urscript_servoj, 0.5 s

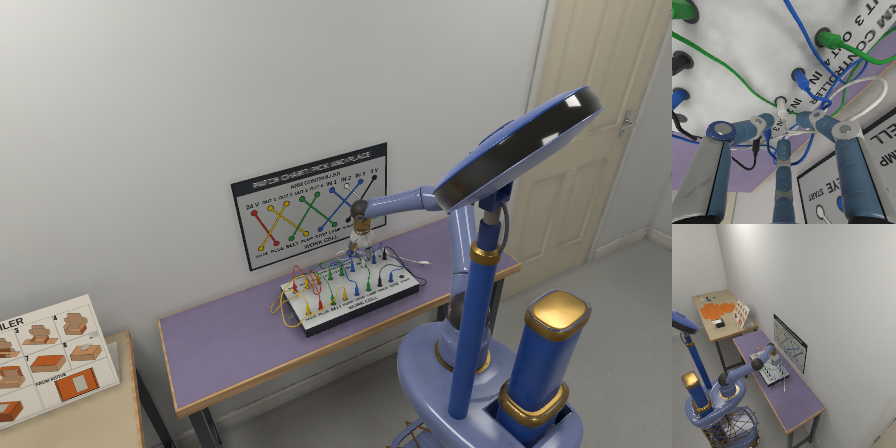R joints -135 -55 -108 97 -71 69 54, 591 -41 107, 19 -17 -97, 97 -13 22, 31, tips 0 -21 147, 21 12 147, -21 12 147. Torso joints 514. Base. Camera -456 742 1157, 69 -44 -57, -57 -82 -6
servoj([-2.3506, -0.9635, -1.8905, 1.6947, -1.2429, 1.2091, 0.9399])
rq_move(199)
set_thumb([0.000, -0.021, 0.147])
set_index([0.021, 0.012, 0.147])
set_middle([-0.021, 0.012, 0.147])
set_torso([0.514])
set_base([0.000, 0.000, 0.0000])

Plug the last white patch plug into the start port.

servoj([-2.2161, -0.7965, -1.7147, 1.7637, -1.0785, 1.2996, 0.8987])
rq_move(207)
set_thumb([0.000, -0.022, 0.147])
set_index([0.019, 0.011, 0.147])
set_middle([-0.019, 0.011, 0.147])
set_base([0.000, 0.000, -0.0001])
